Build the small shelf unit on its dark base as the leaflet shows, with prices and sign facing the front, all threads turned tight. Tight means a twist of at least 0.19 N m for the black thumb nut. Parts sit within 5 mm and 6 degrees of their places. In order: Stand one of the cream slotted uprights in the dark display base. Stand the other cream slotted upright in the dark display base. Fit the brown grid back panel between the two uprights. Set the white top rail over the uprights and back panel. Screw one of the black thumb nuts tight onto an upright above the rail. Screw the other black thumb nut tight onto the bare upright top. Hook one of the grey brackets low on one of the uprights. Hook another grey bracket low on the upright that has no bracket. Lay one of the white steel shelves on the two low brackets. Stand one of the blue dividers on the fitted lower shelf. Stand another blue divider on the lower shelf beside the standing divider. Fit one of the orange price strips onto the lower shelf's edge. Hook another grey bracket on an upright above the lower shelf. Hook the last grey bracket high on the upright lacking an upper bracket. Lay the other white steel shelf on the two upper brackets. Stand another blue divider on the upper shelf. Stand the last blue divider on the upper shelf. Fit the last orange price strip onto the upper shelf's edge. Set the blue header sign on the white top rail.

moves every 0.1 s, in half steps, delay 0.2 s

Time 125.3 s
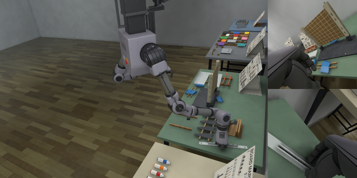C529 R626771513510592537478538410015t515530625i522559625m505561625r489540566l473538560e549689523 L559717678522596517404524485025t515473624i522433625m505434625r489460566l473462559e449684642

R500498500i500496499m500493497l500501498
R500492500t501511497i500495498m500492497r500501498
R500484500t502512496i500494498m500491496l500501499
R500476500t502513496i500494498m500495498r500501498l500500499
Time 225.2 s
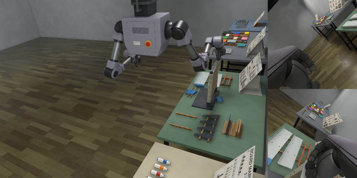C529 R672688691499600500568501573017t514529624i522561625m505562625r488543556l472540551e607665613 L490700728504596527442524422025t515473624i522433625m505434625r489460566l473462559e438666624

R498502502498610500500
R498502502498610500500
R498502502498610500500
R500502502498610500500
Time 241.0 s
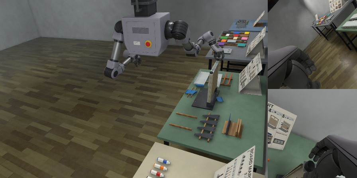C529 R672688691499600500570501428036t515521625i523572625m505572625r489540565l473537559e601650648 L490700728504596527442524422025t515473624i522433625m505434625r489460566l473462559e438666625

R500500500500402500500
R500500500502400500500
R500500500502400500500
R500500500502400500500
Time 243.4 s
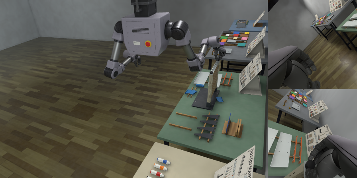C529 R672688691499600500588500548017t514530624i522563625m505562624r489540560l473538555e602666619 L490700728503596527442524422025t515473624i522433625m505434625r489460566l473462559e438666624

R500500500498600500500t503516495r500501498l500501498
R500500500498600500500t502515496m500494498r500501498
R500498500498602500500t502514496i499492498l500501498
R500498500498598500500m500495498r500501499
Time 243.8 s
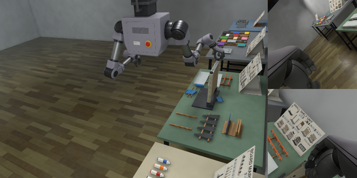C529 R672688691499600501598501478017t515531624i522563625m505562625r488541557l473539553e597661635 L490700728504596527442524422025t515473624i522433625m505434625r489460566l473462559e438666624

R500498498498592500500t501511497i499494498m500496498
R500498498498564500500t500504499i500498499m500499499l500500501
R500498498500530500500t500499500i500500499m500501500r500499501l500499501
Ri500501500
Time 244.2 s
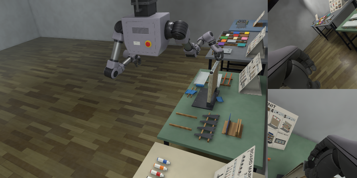C529 R672688691500600501559501419017t515530624i522563625m505562625r488543556l472540551e603647650 L490700728504596527442524422025t515473624i522433625m505434625r489460566l473462559e438666624

R500500498500502500500i500501500m500501500
R500500500t500500499i500501500
Rt500498500i500503500m500503500
Rt500494500i501506500m500507500r500499502l500500502
Rt500493500i501506500m500508500r500499505l500499505
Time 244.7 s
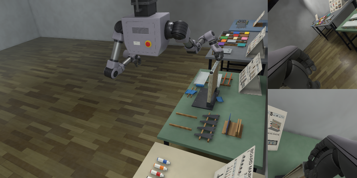C529 R672688690500600500547500412021t515528624i522565625m505564625r488542557l473539552e605643653 L490700728504596527442524422025t515473624i522433625m505434625r489460566l473462559e438666625

Rt500495500r500499506
R500500500500494500500t500498500r500499506l500499505
R502500500500460500500r500500504
R502502500500422500500r500500503
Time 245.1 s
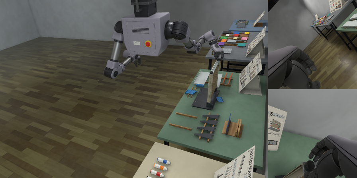C529 R672688690500600500547500412035t515521624i523571625m505571625r489540561l473538556e605643653 L490700728504596527442524422025t515473624i522433625m505434625r489460566l473462559e438666625

R498502498500404500500l500500501
R498500500500400500500
R500500500500400500500
R500500500500402500500
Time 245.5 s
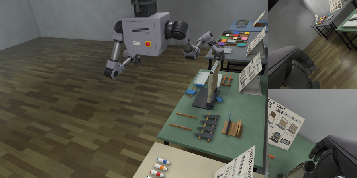C529 R672688690499600500582501442036t515521624i523572625m505572625r489540566l473537559e599654644 L490700728504596527442524422025t515473624i522433625m505434625r489460566l473462559e438666625

R500500500500402500500
R500500500502402500500
R500500502502400500500
R500500502502400500500
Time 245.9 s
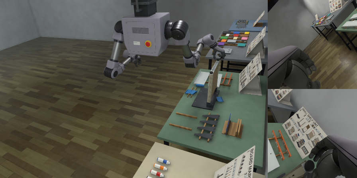C529 R672688690499600499599501511036t515521624i523572625m505572625r489540566l473537559e598664629 L490700728504596527442524422025t515473624i522433625m505434625r489460566l473462559e438666625

R500500502500400500500
R500500500500400502500
R500500500502400502500
R500500500502400502500t500502500m500499500
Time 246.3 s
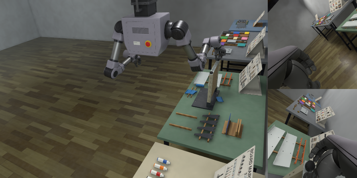C529 R672688691501600499566500575036t515521624i523572625m505572625r489540566l473537559e607665614 L490700728504596527442524422025t515473624i522433625m505434625r489460566l473462559e438666625

R500500500500400502500t500505500i500496500m500496500
R500498500500408504500t500508500i499493500m500492500
R502498500502438504500t500501500i500496501m500496501
R502498500t501505499i500499500m500499500r500500499l500500499
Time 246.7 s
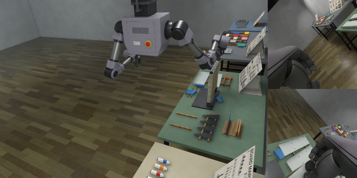C529 R672688691502600499500501600033t515523624i523571625m505571625r489540566l473537559e620657609 L490700728504596527442524422025t515473624i522433625m505434625r489460566l473462559e438666625

R500502500500532502500t501511497i500497499m500497498r500500497l500500498
R500502500498576502500t502519495i499492498m500492497l500500497
R498502500500596500500t501517495r500500497
R500500502500600500500i499492498r500500497l500500498
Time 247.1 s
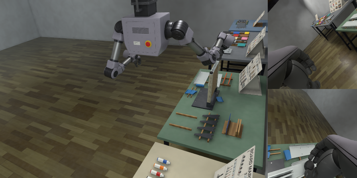C529 R672688691501600500481500598022t515529624i522566625m505566625r489540565l473537558e623654612 L491700728504596527442524422025t515473624i522433625m505434625r489460566l473462559e438666625

R500500502500602500500t503515496i499491498m500496499l500500498
R500500502500602500500r500500497l500500498
R500500502500600498500l500500498
R502500502500602498500t505516495r500501497l500501498
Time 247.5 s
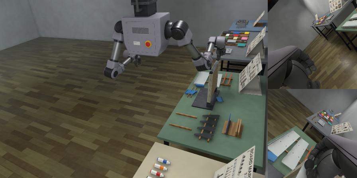C529 R672688690499600499550501587017t513531623i522565625m505561623r489540561l473537555e611663610 L490700728504596527442524422025t515473624i522433625m505434625r489460566l473462559e438666625

R502500504500604500500
R502500504498602500500
R500500504498602500500r500501498l500501498
R500500504498600498500
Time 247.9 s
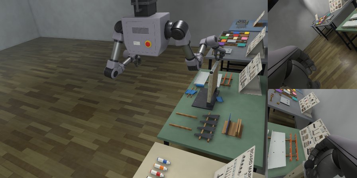C529 R672688690499600501595501532016t514531624i522564625m505561623r488541558l473538553e600666623 L490700728503596527442524422025t515473624i522433625m505434625r489460566l473462559e438666624

R502500502498602500500
R502500502498602500500
R502500502498600500500
R500498502498596500500t504512497i499494498m500498499r500501500l500501500
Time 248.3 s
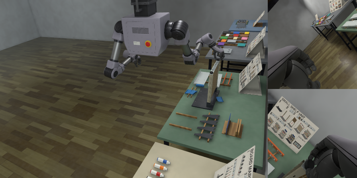C529 R672688690499600501592501460016t514531623i522564625m505561624r488542556l472539551e598658639 L490700728504596527442524422025t515473624i522433625m505434625r489460566l473462559e438666624

R500498502498566500500t501504499i500498499m500499499
R500498500498532500500t500499500i500499500m500499500r500499500l500499500
R500500500500510500500i500499500m500500499r500499500l500499500
R502500500t500499500i500501500m500501500
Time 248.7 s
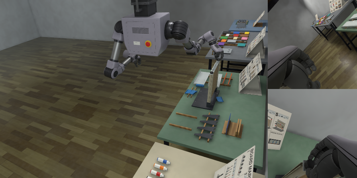C529 R672688690500600500551500414017t514532623i522566625m505562624r488543556l472540551e604644652 L490700728504596527442524422025t515473624i522433625m505434625r489460566l473462559e438666624

Rt501499500
Rt501497500i500503500m500503500
Rt501492500i501506500m500508501r500499503l500499502
Rm500510501r500499505l500499505
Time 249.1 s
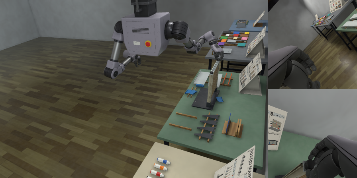C529 R672688690500600500548500412020t513529624i522567625m505563624r488542556l473539551e605643653 L490700728504596527442524422025t515473624i522433625m505434625r489460566l473462559e438666625

Rt501495501i500503500m500506501r500500507
Rr500499506l500499505
R500500500500488500500r500499505l500500504
R500500500500452500500l500500503
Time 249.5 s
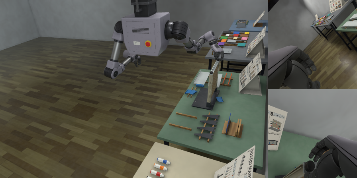C529 R672688690500600500548500412035t514522624i523572625m505572625r489541561l473538555e605643653 L490700728504596527442524422025t515473624i522433625m505434625r489460566l473462559e438666625

R498502500500418500500
R498502498500402500500
R500500500500400500500
R502500500500402498500
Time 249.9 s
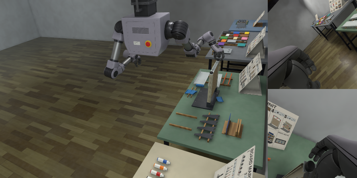C529 R672688691499600500572501431036t515521625i523572625m505572625r489540566l473538559e601651647 L490700728504596527442524422025t515473624i522433625m505434625r489460566l473462559e438666625

R500500502500402500500
R498500500500400500500
R500500500502400500500
R500500500502400500500
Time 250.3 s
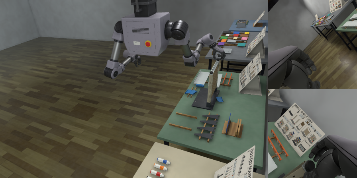C529 R672688691500600499600500497036t515521625i523572625m505572625r489540566l473538559e597663632 L490700728504596527442524422025t515473624i522433625m505434625r489460566l473462559e438666625

R500500502500400500500
R500500502500400502500
R500500502502400502500
R500500500502402502500
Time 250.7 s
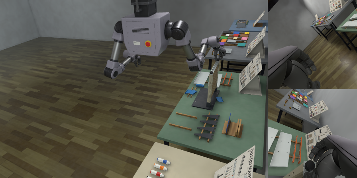C529 R672688691501600499577500564036t515521625i523572625m505572625r489540566l473538559e604666616 L490700728504596527442524422025t515473624i522433625m505434625r489460566l473462559e438666625

R500500500500400502500t500503500i500498500m500498501
R500500500500402502500t500506500i499494500m500495501
R500498500500410504500i499491500m500492500
R500498500502444504500t500505500i500495500
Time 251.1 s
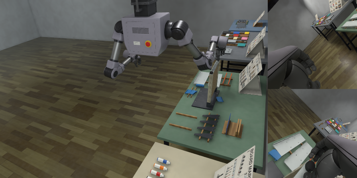C529 R672688691502600499514501599035t515522625i523572625m505572625r489540566l473538559e618659609 L490700728504596527442524422025t515473624i522433625m505434625r489460566l473462559e438666625

R500498500502488502500t500505500i500495500m500494500
R500502498500542502500t500504499i500499500m500499500
R502502500498582502500t501509497i500497498m500498498r500501498l500500498
R500502502500596500500t501514495i500494497m500496497r500500497
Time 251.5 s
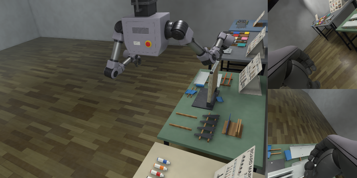C529 R672688691501600500474500596022t515527625i522564625m505564625r489540566l473538559e624653613 L491700728504596527442524422025t515473624i522433625m505434625r489460566l473462559e438666625

R500500502500600500500t502515496i499493498m500495498r500500497l500500497
R500498502502602500500t502515495i499493498m500495498r500500497
R502498502500600498500i499492498r500500497l500500498
R502500500500598498500t503517496i499491498m500493498r500500497l500500498
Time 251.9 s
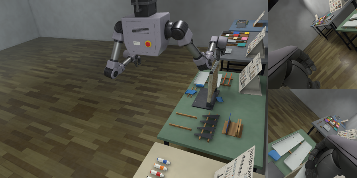C529 R672689691499600499537501593018t514530624i522563624m505563624r489540563l473538557e614662609 L490700728504596527442524422025t515473624i522433625m505434625r489460566l473462559e438666625

R502498502498600500500t503516496r500501497l500500498
R500498500498602500500r500501497l500501498
R500500502498600500500
R500500500498602500500t503514496i499492498m500495498r500501498l500501498
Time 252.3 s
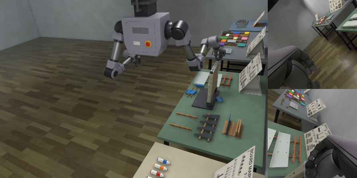C529 R672688691499600500589501545017t514530624i522563625m505562625r489540559l473538555e601666620 L490700728504596527442524422025t515473624i522433625m505434625r489460566l473462559e438666624

R500500500498600500500t502512497i499493498l500501498
R500500500498600500500t502511497m500496498r500501499
R500500500498600500500t502510497r500501499l500501499
R498500500498600500500i499494498m500497499
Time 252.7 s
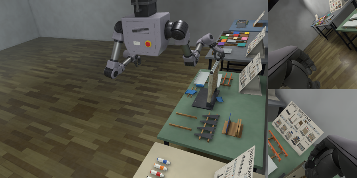C529 R672688691499600501596501474017t515530624i522563625m505562625r488542556l473539552e597660636 L490700728504596527442524422025t515473624i522433625m505434625r489460566l473462559e438666624

R498498500498588502500t501507498i500496499m500498499
R500498498498554502500t500502500i500499500m500499500
R500498498498522500500t500499500i500501500m500501500r500499501
hold
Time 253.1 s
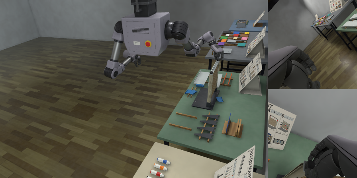C529 R672688691500600501556501417018t515530624i522563625m505562625r488543556l472540551e603646651 L490700728504596527442524422025t515473624i522433625m505434625r489460566l473462559e438666624

R500500500500502500500i500501500m500501500
Rt500500499i500501500m500502500
Rt500497500i500504500m500504500
Rt500493500i501507500m500508500r500499503l500498503
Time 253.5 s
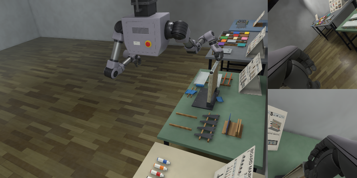C529 R672688690500600500547500412021t515528624i522565625m505563625r488542556l472540551e605643653 L490700728504596527442524422025t515473624i522433625m505434625r489460566l473462559e438666625

Rr500499505l500499504
Rt500496500r500498506l500499505
Rt500499500m500502501r500499506l500499505
R500500500500488500500i500501500
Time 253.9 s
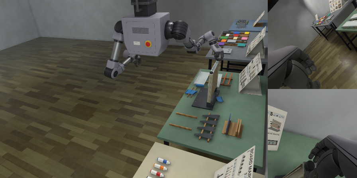C529 R672688690500600500547500412033t515522624i523571626m505570625r488541559l473539554e605643653 L490700728504596527442524422025t515473624i522433625m505434625r489460566l473462559e438666625

R500502500500452500500r500500503
R500502500500418500500l500500501
R498502498500402500500l500500501
R500500500500400500500
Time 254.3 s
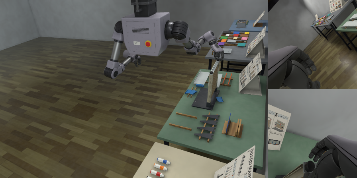C529 R673688691500600500559500420036t515521624i523572626m505572626r489540565l473538559e603647650 L491700728504596527442524422025t515473624i522433625m505434625r489460566l473462559e438666625

R502500500500400500500
R500500500500402500500
R500500500500400500500
R500500500502398500500
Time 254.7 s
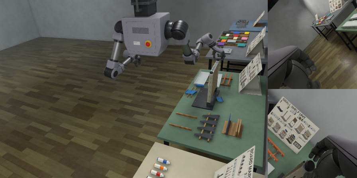C529 R672688691499600500598501479036t515521624i523573626m505572626r489540566l473538559e597661636 L490700728504596527442524422025t515473624i522433625m505434625r489460566l473462559e438666625

R500500502502400500500
R500500502502400500500
R500500502500400502500
R500500500500402502500
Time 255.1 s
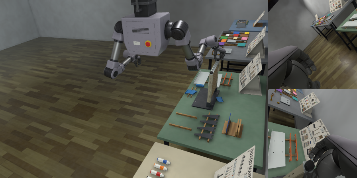C529 R672688691500600499587500549036t515521624i523573626m505572626r489540566l473538559e601666620 L490700728504596527442524422025t515473624i522433625m505434625r489460566l473462559e438666625

R500500500502400502500
R500500500502400502500t500502500i500497500m500497500
R500498500500402502500t500506500i499493500m500494500
R500498502500410504500t500509500i499494500
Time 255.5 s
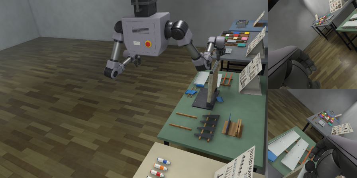C529 R672689691501600499532501595036t515521624i523573626m505572626r489540566l473538559e614661609 L490700728504596527442524422025t515473624i522433625m505434625r489460566l473462559e438666625

R500498502502442504500t500504500i499494500m500494500
R500498500502488502500t500499500i500497500m500497500
R500502498500542502500t500505499i500497499m500498499r500500499
R500502500498580502500t501511497i500496498m500496498r500500497l500500498
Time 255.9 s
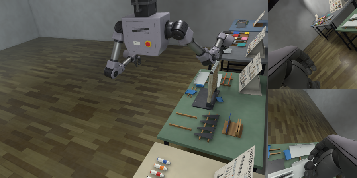C529 R672688691501600500473500596025t515526625i522566626m505566626r489540566l473538559e624653613 L491700728504596527442524422025t515473624i522433625m505434625r489460566l473462559e438666625

R500502500500598502500t502519494i499491497m500492496
R500500502500602500500t502517495r500500497l500500497
R502500502500602498500i499491498m500494498r500500497
R502500502500602498500r500500497l500500498
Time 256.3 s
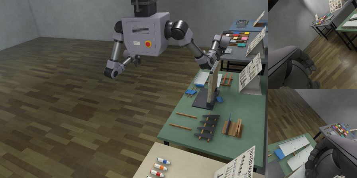C529 R672689691500600499519501598018t515530623i522563625m505562624r489540564l473538558e618659609 L490700728504596527442524422025t515473624i522433625m505434625r489460566l473462559e438666625

R500500500500600500500r500500497l500500498
R500500500500602500500r500501497l500500498
R500500500498602500500
R500500500498600500500r500501498l500501498
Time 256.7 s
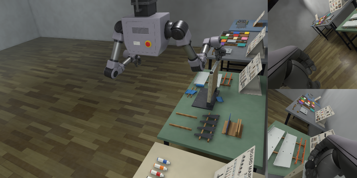C529 R672689691499600500580500561017t514530624i522563625m505562624r489540560l473538555e604666616 L490700728504596527442524422025t515473624i522433625m505434625r489460566l473462559e438666624

R500500500498602500500
R500500500498600500500
R500500500496600500500i499491497r500501499l500501498
R500500500498600500500
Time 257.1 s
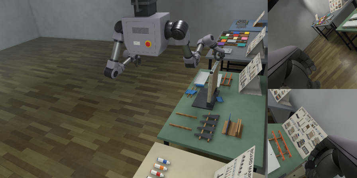C529 R672689691499600501600501492017t514530624i522563625m505562624r488541557l473538553e597663632 L490700728504596527442524422025t515473624i522433625m505434625r489460566l473462559e438666624

R500500500498598500500
R500498500498588502500t502510497i500494498m500496498
R500498500500556502500t501502500i500499500m500499500l500500501
R500498498500524500500t500499500i500501500m500501500
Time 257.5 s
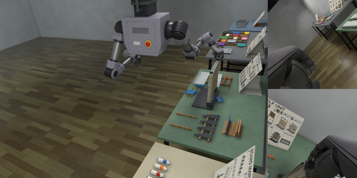C529 R672689691500600501569500427017t514530624i522562625m505562624r488542556l472539551e601650648 L490700728504596527442524422025t515473624i522433625m505434625r489460566l473462559e438666624

R500498498500506500500
R500500500i500501500m500501500
R500500500500500500500t500500499i500501500m500502500
Rt500497500i500504500m500504500
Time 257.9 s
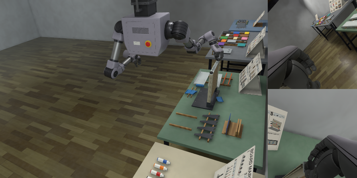C529 R672688690500600500548500412021t514528624i522564625m505563624r488542556l472539552e605643653 L490700728504596527442524422025t515473624i522433625m505434625r489460566l473462559e438666624

Rt501493500i501508500m500508500r500499504l500499503
Rm500507501r500498506l500499504
Rt501497501r500498506l500499505
R500500500500488500500r500499505l500499504
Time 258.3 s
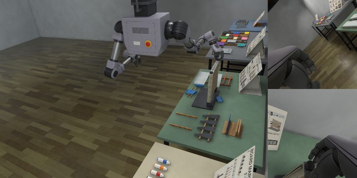C529 R672688690500600500547500412031t514523624i523570625m505569624r488541558l473539554e605643653 L490700728504596527442524422025t515473624i522433625m505434625r489460566l473462559e438666625

R500500500500452500500m500501500r500500504l500499503
R500502500500418500500
R498502498500404500500l500500501
R500500500500400500500
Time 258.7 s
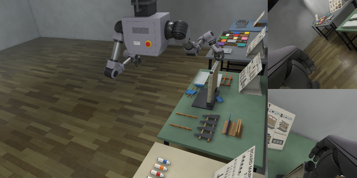C529 R672688691499600500566501425036t515521625i523572625m505572625r489540565l473537559e603647650 L491700728504596527442524422025t515473624i522433625m505434625r489460566l473462559e438666625

R502500500500402500500
R500500500500400500500
R500500500502400500500
R500500500502400500500
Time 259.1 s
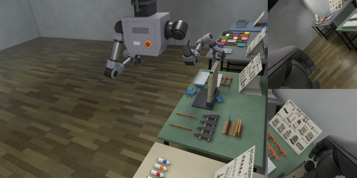C529 R672688691499600499599501488036t515522625i523572625m505572625r489540566l473538559e597661636 L490700728504596527442524422025t515473624i522433625m505434625r489460566l473462559e438666625

R500500500502400500500
R500502502502400500500
R500500502500400500500
R500500500500400502500
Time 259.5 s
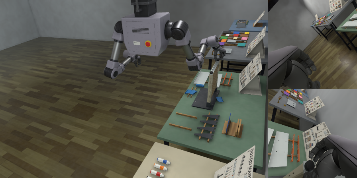C529 R672688691500600499582500557036t515522625i523572625m505572625r489540566l473538559e601666620 L490700728504596527442524422025t515473624i522433625m505434625r489460566l473462559e438666625

R498502500500400502500
R500500500502402502500t500504500i500498500m500498500
R500500500502402504500t500506500i499494500m500494500
R500500500500410504500t500506500i499491500m500491500
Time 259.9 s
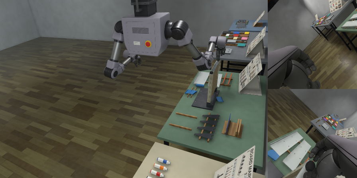C529 R672689691502600499523501597035t515522625i523572625m505572625r489540566l473538559e614661609 L491700728504596527442524422025t515473624i522433625m505434625r489460566l473462559e438666625

R500498500502444502500t500505500i500495500m500495500
R500500500502488502500t499502500i500495500m500495500
R502502500500542502500t500505498i500499499m500500499
R502502502498582502500t500510497i500497499m500497498r500500498l500500498
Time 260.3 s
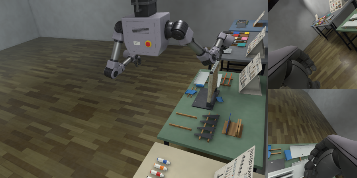C529 R672688691501600500472500596023t516527625i522565625m505564625r489540566l473538559e624653613 L490700728504596527442524422025t515473624i522433625m505434625r489460566l473462559e438666625

R498502500500598500500t501516495i500495498m500495497r500500497
R500500500502600500500t502517495i499493498m500494498r500500497l500500497
R502500502500600500500i499491498m500494498r500500497
R502498502500600500500m500493498r500500497l500500498
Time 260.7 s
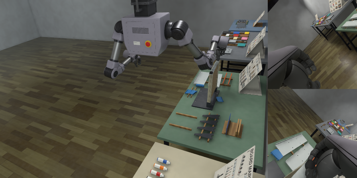C529 R672689691500600499528501596018t514530624i522564625m505562624r489540563l473538557e617659609 L490700728504596527442524422025t515473624i522433625m505434625r489460566l473462559e438666625

R500498502500604498500t503516495r500500497l500500498
R500500502498600498500t503517495m500494498r500501497l500500498
R500500502498602500500r500501497l500501498
R500500502498602500500
